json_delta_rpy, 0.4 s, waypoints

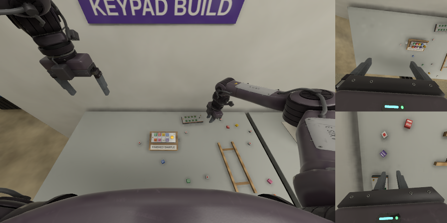R 571 -291 59, 0 0 -100, -98 -20 0, 29. L 432 275 431, 0 0 -100, 0 -100 0, 110. Base. Head 0 51. Camera 133 -1 694, 62 0 -78, 0 -100 0

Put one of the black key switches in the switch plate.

{"right": {"position": {"x": -38.3, "y": -160.2, "z": 0.1}, "rotation": {"roll": -0.2, "pitch": 0.1, "yaw": 5.8}}, "left": {"position": {"x": -0.1, "y": -0.1, "z": 0.1}}, "base": {"forward": -0.2, "left": 0.0, "turn_left": 0.0}}
